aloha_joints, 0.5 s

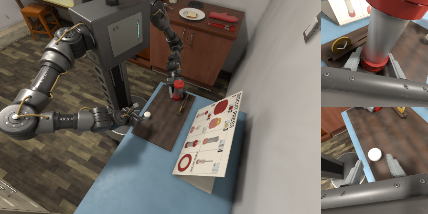R joints 78 61 -103 123 -31 9 -124, 406 -178 66, 0 76 -65, 100 1 1, 56. L joints 8 38 -48 129 -3 -40 -145, 442 92 26, 69 -60 -41, -65 -76 0, 56. Torso joints 677. Base. Camera 760 -488 790, -36 47 -81, 75 66 5
[0.133, 0.670, -0.842, 2.257, -0.059, -0.704, -2.535, 0.51, 1.364, 1.061, -1.800, 2.141, -0.546, 0.165, -2.159, 0.51, 0.677, 0.000, 0.000, 0.000]

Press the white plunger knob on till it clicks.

[0.133, 0.670, -0.842, 2.256, -0.059, -0.703, -2.533, 0.42, 1.311, 0.981, -1.804, 2.113, -0.517, 0.098, -2.156, 0.51, 0.677, 0.000, 0.000, 0.000]
